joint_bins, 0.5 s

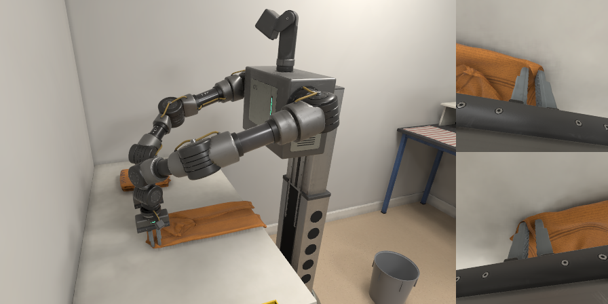R joints 77 -2 -118 54 -62 8 60, 560 -74 16, -6 0 -100, -100 0 6, 12. L joints 74 0 -110 53 -66 1 55, 560 77 15, -5 0 -100, 100 1 -5, 13. Torso joints 830. Base. Camera 607 943 730, -32 -86 -39, -94 34 2

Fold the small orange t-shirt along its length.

128 129 129 132 129 125 130 11 128 129 128 129 128 128 128 0 128 128 128 128
